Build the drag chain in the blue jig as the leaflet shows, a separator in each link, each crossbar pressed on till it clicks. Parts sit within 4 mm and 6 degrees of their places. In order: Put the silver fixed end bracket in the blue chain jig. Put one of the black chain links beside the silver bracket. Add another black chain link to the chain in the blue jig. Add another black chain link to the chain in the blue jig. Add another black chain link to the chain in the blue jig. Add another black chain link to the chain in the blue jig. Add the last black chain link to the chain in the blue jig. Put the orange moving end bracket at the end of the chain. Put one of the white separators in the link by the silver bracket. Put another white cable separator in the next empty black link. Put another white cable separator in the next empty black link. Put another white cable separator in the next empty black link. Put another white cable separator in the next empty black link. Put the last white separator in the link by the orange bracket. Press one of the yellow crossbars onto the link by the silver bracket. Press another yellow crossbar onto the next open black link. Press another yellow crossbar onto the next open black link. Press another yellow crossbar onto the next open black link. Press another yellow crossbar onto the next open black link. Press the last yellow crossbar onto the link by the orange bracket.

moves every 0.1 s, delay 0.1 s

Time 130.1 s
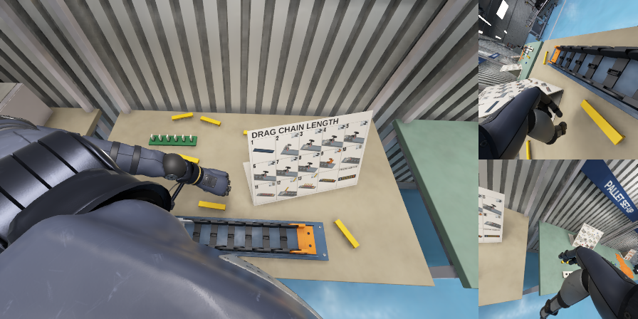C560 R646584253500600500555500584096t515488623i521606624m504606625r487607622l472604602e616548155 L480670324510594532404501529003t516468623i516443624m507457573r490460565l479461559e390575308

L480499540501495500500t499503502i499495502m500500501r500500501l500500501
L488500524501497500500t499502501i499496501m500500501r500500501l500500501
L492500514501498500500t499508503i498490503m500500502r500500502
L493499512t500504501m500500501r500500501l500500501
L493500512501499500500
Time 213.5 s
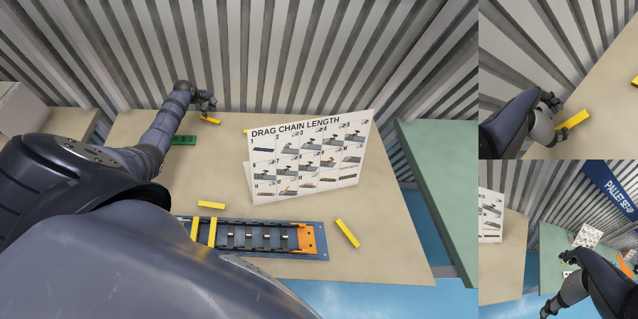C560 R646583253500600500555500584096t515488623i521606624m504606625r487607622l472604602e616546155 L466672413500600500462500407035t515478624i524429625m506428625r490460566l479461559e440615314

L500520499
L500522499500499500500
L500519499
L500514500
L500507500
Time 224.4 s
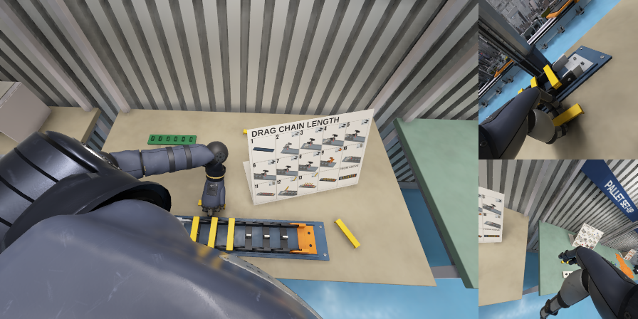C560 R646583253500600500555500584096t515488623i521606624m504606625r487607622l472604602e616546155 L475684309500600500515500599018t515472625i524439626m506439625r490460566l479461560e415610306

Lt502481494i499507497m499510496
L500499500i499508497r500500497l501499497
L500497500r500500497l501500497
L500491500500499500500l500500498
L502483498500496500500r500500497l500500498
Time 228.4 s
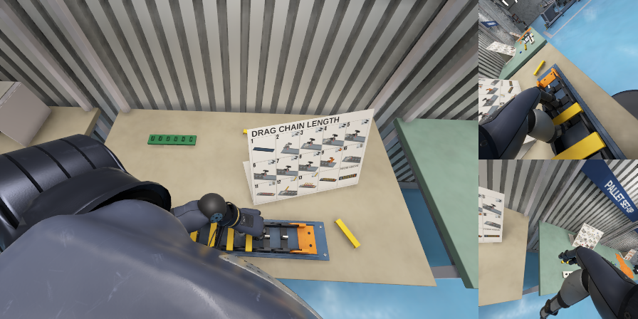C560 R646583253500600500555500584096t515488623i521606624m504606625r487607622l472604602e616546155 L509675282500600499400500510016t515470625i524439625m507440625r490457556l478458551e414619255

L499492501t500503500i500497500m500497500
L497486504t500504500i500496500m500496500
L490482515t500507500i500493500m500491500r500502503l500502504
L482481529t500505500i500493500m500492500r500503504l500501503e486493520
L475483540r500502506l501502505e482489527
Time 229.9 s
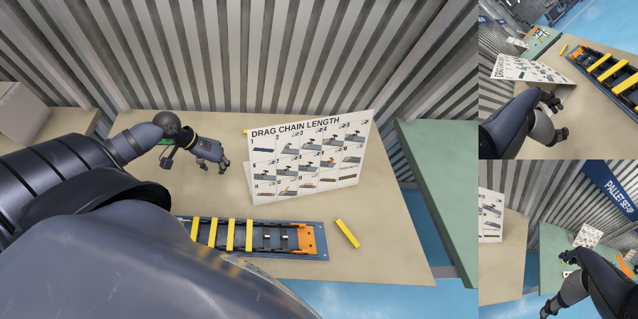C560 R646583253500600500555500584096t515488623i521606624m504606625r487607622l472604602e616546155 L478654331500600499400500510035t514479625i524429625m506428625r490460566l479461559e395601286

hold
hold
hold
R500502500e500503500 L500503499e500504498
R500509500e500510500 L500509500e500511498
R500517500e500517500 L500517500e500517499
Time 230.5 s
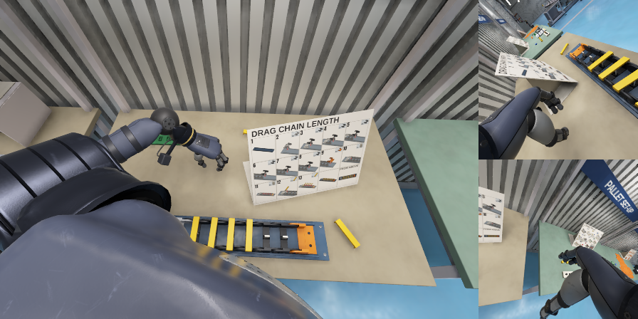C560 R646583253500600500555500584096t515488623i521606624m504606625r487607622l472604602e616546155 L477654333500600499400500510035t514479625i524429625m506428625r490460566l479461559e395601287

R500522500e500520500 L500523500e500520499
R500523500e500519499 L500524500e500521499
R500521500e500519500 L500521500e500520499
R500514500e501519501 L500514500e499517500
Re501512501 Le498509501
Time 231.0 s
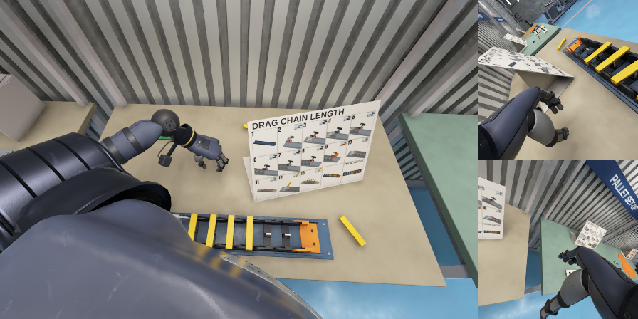C560 R646584253500600500555500584096t515488623i521606624m504606625r487607622l472604602e616547155 L477655333500600499400500510035t514479625i524429625m506428625r490460566l479461559e395602286

hold
hold
hold
hold
L502498508500494500500
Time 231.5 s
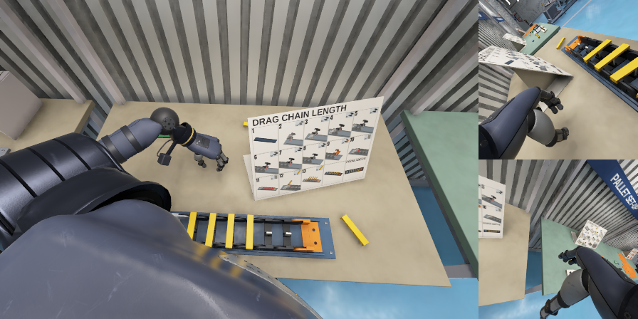C560 R646583253500600500555500584096t515488623i521606624m504606625r487607622l472604602e616546155 L477653333500600499400500510035t514479625i524429625m506428625r490460566l479461559e395601287

L504496517499487500500
L505492528498479499500
L507489537497472499500
L508488544496467499500
L509487547496463499500e524519511
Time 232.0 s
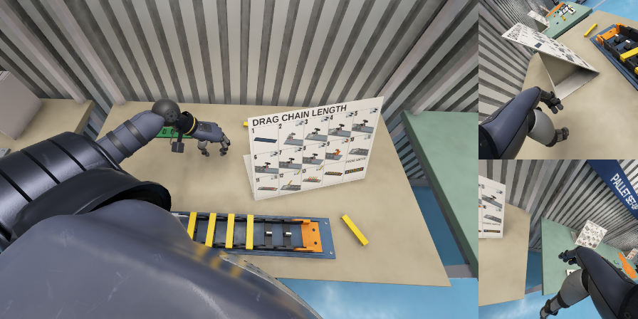C560 R646583253500600500555500584096t515488623i521606624m504606625r487607622l472604602e616546155 L480650347502600496404500474035t514479625i524429625m506428625r490460566l479461559e398604289

L509487549497462498500e529521511
R500500500 L510486549497462497500e533520514
L509486549497462497500
L511488548498462497500
L519495547499465497500
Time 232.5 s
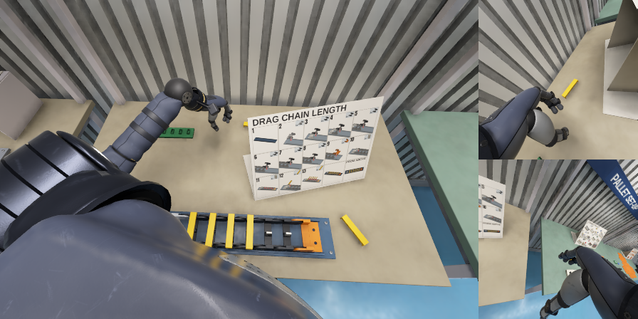C560 R646583253500600500555500584096t515488623i521606624m504606625r487607622l472604602e616546155 L485642373511599493444500417035t514479625i524429625m506428625r490460566l479461559e414614297

L530504543499469497500
L541517532500480498500
L548527520501491500500
L548530512
L543528508
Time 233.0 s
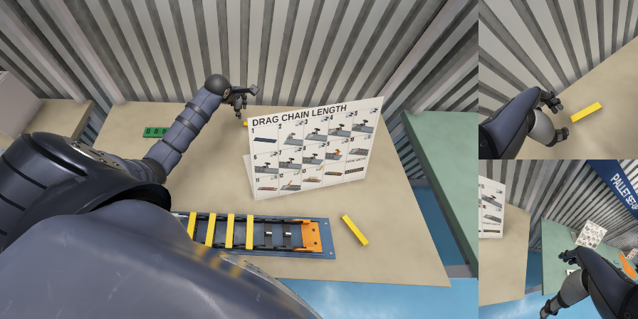C560 R646583253500600500555500584096t515488623i521606624m504606625r487607622l472604602e616546155 L505649391517598496480500402035t514479625i524429625m506428625r490460566l479461559e441620306

L531523505
L520517503
L510510501
hold
L500500500500500500500
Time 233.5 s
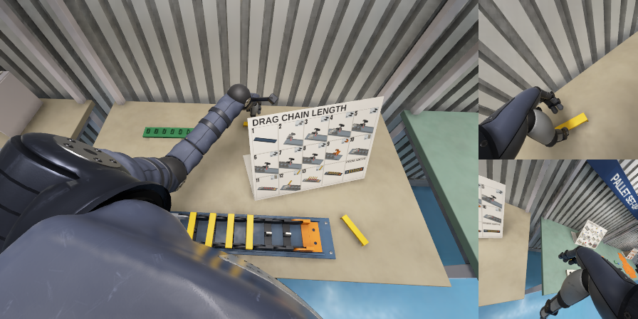C560 R646583253500600500555500584096t515488623i521606624m504606625r487607622l472604602e616546155 L517658393517598497480500402035t514479625i524429625m506428625r490460566l479461559e454620308

L499500500
L499501500
L499508499
L499516499
L500522498
L500523499
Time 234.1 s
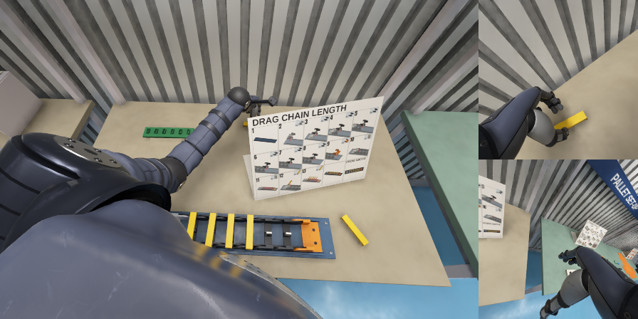C560 R646583253500600500555500584096t515488623i521606624m504606625r487607622l472604602e616546155 L517662393517598497480500402035t514479625i524429625m506428625r490460566l479461559e454621308

L500519500
L500514500
L500507500
hold
hold
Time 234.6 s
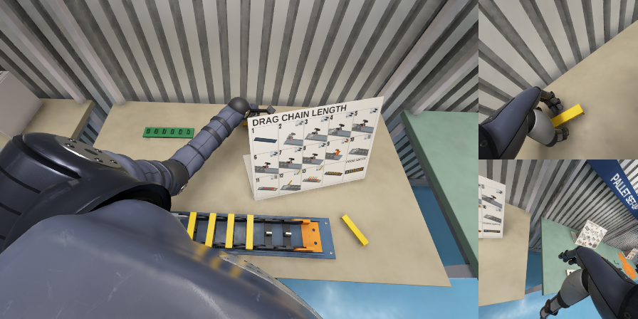C560 R646583253500600500555500584096t515488623i521606624m504606625r487607622l472604602e616546155 L517671393517599497480500402035t514479625i524429625m506428625r490460566l479461559e455622306

Lt501495500i500503501m500504500
Lt501494500i500504501m500505500
Lt500494500i500505500m500505500
Lt500495500i500507500m500505500
Lt500495500i500506500m500505500
Lt500495500i500506500m500505500
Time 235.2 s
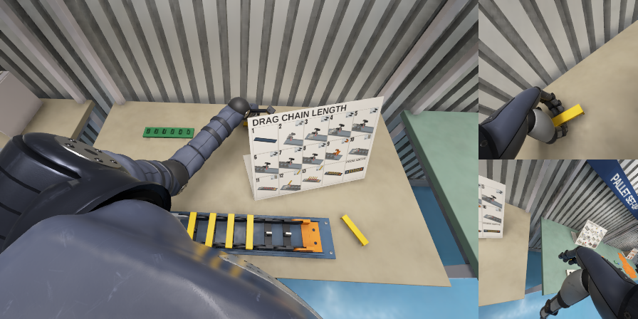C560 R646583253500600500555500584096t515488623i521606624m504606625r487607622l472604602e616546155 L517671393517598497480500402021t515471625i524436626m506435625r490460566l479461559e455622306

Lt500495500i500507500m500505500
Lt500496499i499503499m500501499
Lt501489497i498505498m500503498r500500498l500500499
Lt502482494i498507497m499506497r500500497l500500497
Lt502482494i499509497m499508497l501500497
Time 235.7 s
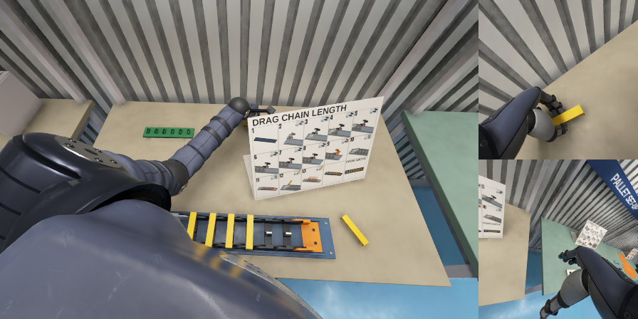C560 R646583253500600500555500584096t515488623i521606624m504606625r487607622l472604602e616546155 L517671393517598497480500402016t515470625i524439626m507438625r490460565l479461559e455622306

L500499500t502482494i499511497m499509497r500500497
L500496500r500500497l501499498
L498490500l500500498
L494483499r500500497l500500498
L483474497l500500498
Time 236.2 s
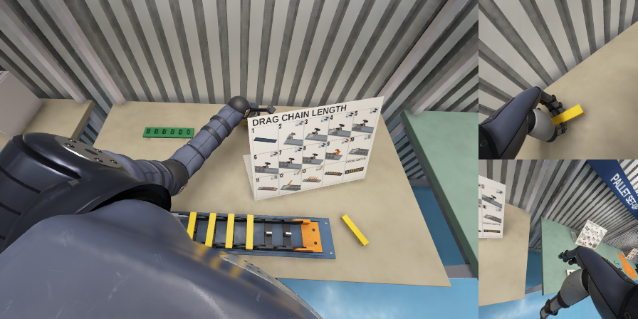C560 R646583253500600500555500584096t515488623i521606624m504606625r487607622l472604602e616546155 L517669393517599497480500402015t515468625i524439626m506438625r491460561l479460555e455622306

L469469494r500499497l500499498
L454473491
L443483488
L439492487r499499499l500499499
L440497485499501500500
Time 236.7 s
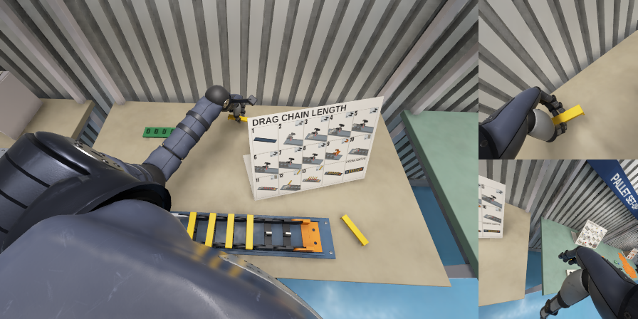C560 R646583253500600500555500584096t515488623i521606624m504606625r487607622l472604602e616546155 L498656389517599497480501402015t515468625i524439626m506438625r491459558l479460552e438622302

L446499476499504500500
L455500464500507500500i498510496r500499499l500499499
L472500451500512500500
L489500442500515500500
L499500438499517500500
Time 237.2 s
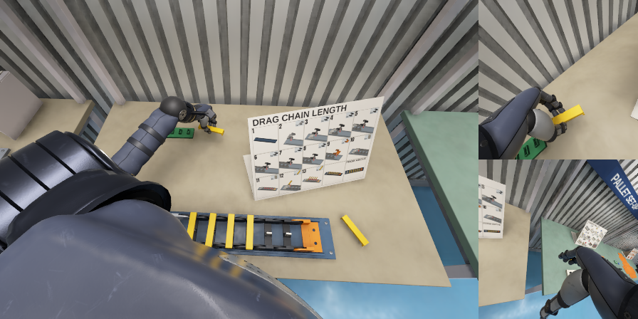C560 R646583253500600500555500584096t515488623i521606624m504606625r487607622l472604602e616546155 L472655372517598495470501405015t515468625i524439626m506438625r490458556l478458551e412616285

L502501438499517500500
L502501438499517500500
L502500438499517500500
L503500438500518500500
L504500438500518499500
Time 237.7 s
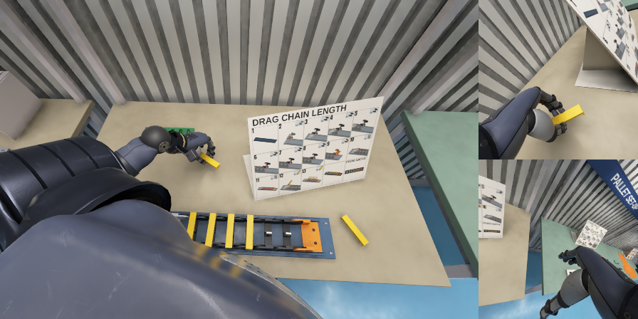C560 R646583253500600500555500584096t515488623i521606624m504606625r487607622l472604602e616546155 L472655338514599490441500419015t515468625i524439626m506438625r490458556l478458551e396606265

L510500439499519499500
L519500442499520500500
L533499451499521500500e502504503
L544499460499522500500e513520516
L552498467500523500500e524532526
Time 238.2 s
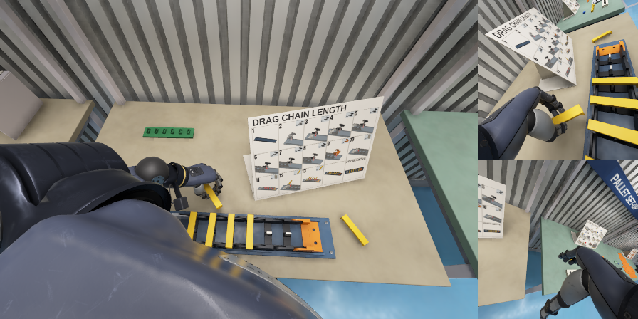C560 R646583253500600500555500584096t515488623i521606624m504606625r487607622l472604602e616546155 L481654307510598486416501445015t515468625i524439626m506438625r490458556l478458551e390598257

L555497470500523500500e534538529
L556497471499522500500e543540529
L556498472499522500500e549538527
L553498473500521499500e552534523
L547499476500518499500
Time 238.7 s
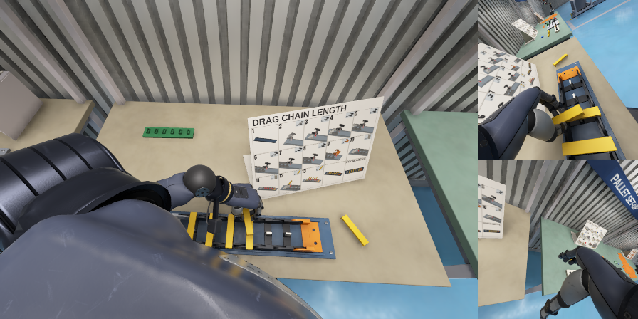C560 R646583253500600500555500584096t515488623i521606624m504606625r487607622l472604602e616546155 L509654289503598483401500485015t515468625i524439626m506438625r490458556l478458551e410617270

L532505484500512500500
L516511493500506500500
L505509498
L501503500
hold
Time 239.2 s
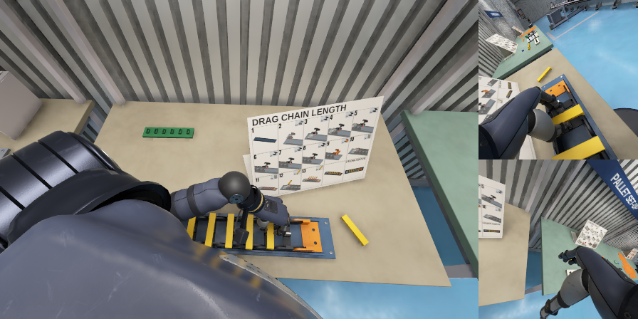C560 R646583253500600500555500584096t515488623i521606624m504606625r487607622l472604602e616546155 L523656281500599483400500504015t515468625i524439626m506438625r490458556l478458551e424625275

hold
L501505500499499500500
L500509500499498500500
L499509500
L500507500
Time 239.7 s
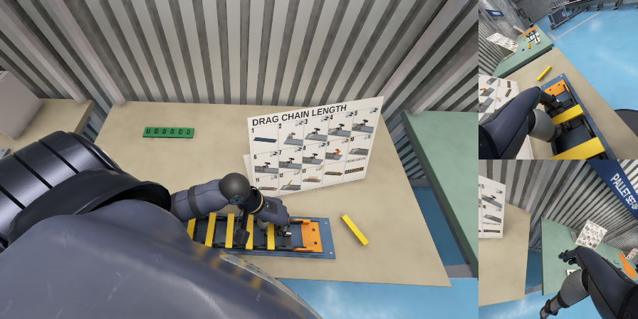C560 R646583253500600500555500584096t515488623i521606624m504606625r487607622l472604602e616546155 L524658281500598482400501503015t515468625i524439626m506438625r490458556l478458551e424625274

L500507500
L500506500
L500505500
L500504500
hold
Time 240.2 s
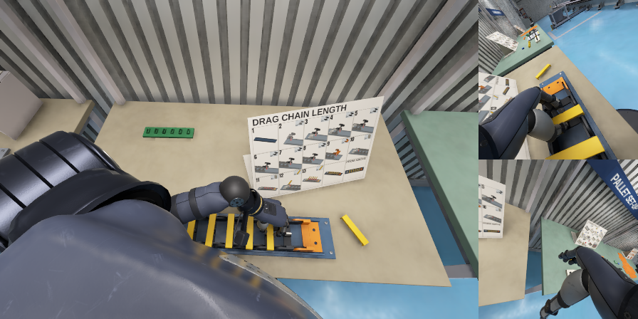C560 R646583253500600500555500584096t515488623i521606624m504606625r487607622l472604602e616546155 L524662281501598482400501503015t515469625i524439625m506439625r490458556l478458551e424625274

L499503500
L500503500
hold
Lt502486496i498507498m500506498r500499500
L500500500t501495499i499502500m500502500r500499500
L500498500t500501500i500499500m500499500r500501500
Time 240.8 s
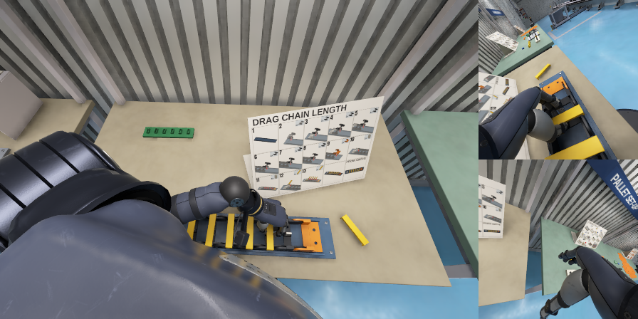C560 R646583253500600500555500584096t515488623i521606624m504606625r487607622l472604602e616546155 L524662281501598482400501503015t515469625i524440625m506439625r490458556l478458551e424625274

L500498500t500502500i501498500m500498500r500501500
L500496500t500503500i501497500m500497500
L500491500500500499500t500503500i500496500m500496500
L499484503t500507500i500491500m500492500r500500503l500502504
L498473511501500500500r500501504l500501503
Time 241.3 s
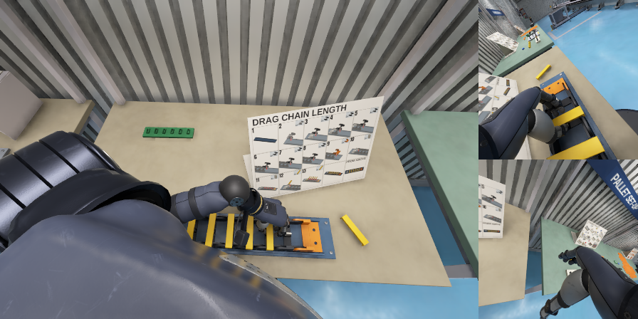C560 R646583253500600500555500584096t515488623i521606624m504606625r487607622l472604602e616546155 L524660281501598482400501503022t515473625i524436626m506435625r490458556l478458551e423625274

L496464519i500495500m500495500r500501507l501502506
L494458527502500500500l500500503e508498525
L493454533503500500500r500501504l500500503e511497531
L493453535503500501500r500500502l500500502e513495537
L493453534503500501500r500500502e515492540
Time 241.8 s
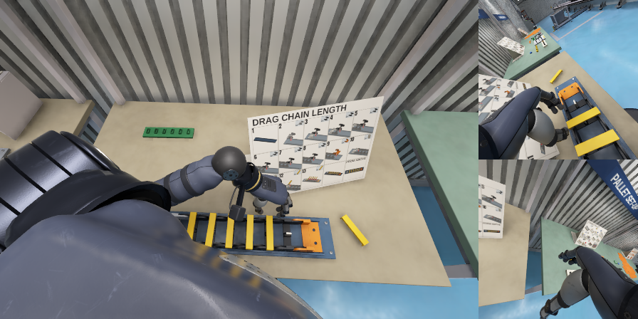C560 R646583253500600500555500584096t515488623i521606624m504606625r487607622l472604602e616546155 L521637295501599486400502502036t514479625i524428626m506428625r490460564l478460557e428623290

L493453534503501500500e515490541
L493453534503500500500l500501501e516487541
L493453534502500501500
L493453534502500501500e508472549
L493454535503500500500e495459553
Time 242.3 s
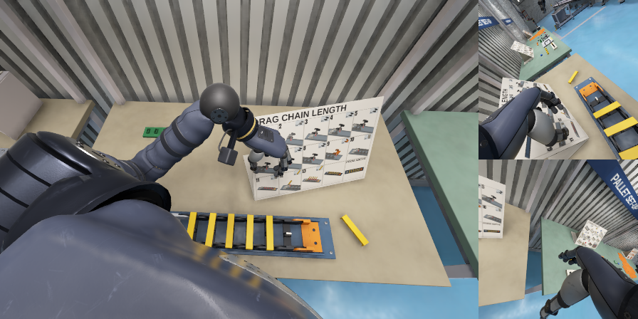C560 R646583253500600500555500584096t515488623i521606624m504606625r487607622l472604602e616546155 L518614312501600491400501503036t514479625i524428626m506428625r490460566l478461559e435618307

L492453535503500500500l501500500e493456548
L492453534503500500500e494455540
L493454533503500500500e494454534
L494457531502500500500e495458527
L494462528502500500500e496463520
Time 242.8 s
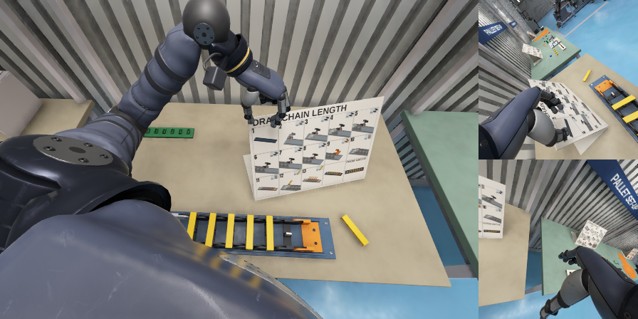C560 R646583253500600500555500584096t515488623i521606624m504606625r487607622l472604602e616546155 L514588331500600497400500503036t514479625i524428626m506428625r490460566l479461559e432594332

L495472521502500500500e494471513
L497482514e497480508
L498491506
L499497502
hold
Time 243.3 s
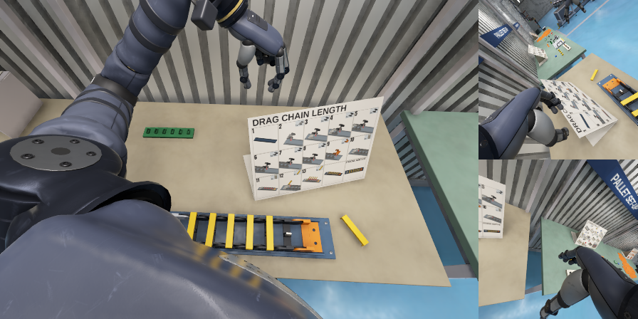C560 R646583253500600500555500584096t515488623i521606624m504606625r487607622l472604602e616546155 L512575341500600499400500503036t514479625i524428626m506428625r490460566l479461559e430581338

hold
R500502500e500502500 L501502500e501502501
R500509500e500509500 L500509500e501509501
R500517500e500517500 L500517500e500517500
R500522500e500521500 L500523500e499522499
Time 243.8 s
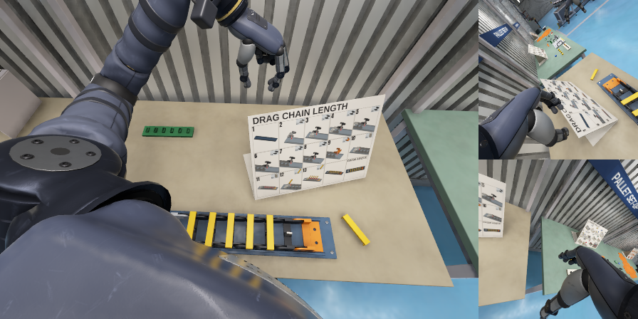C560 R646583253500600500555500584096t515488623i521606624m504606625r487607622l472604602e616545155 L512575341500600499400500503036t514479625i524428626m506428625r490460566l479461559e430580339

R500525500e500521500 L500525500e499523499
R500524500e500522500 L500524500e500523499
R499519500e500521500 L500518500e501520501
R499511500e501516501 L500510499e502513502
hold
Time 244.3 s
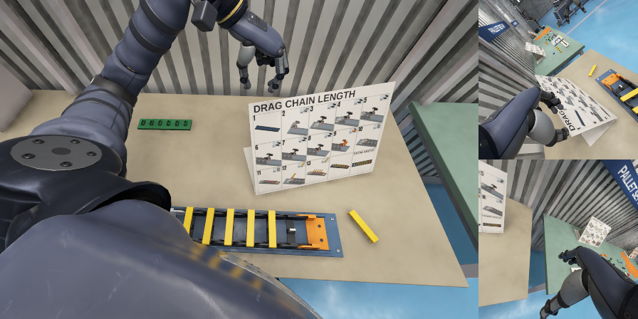C560 R646583253500600500555500584096t515488623i521606624m504606625r487607622l472604602e616545155 L512575341500600499400500503036t514479625i524428626m506428625r490460566l479461559e430580338

L500500500
hold
hold
R500500500
L503503498
L508508493501498501500
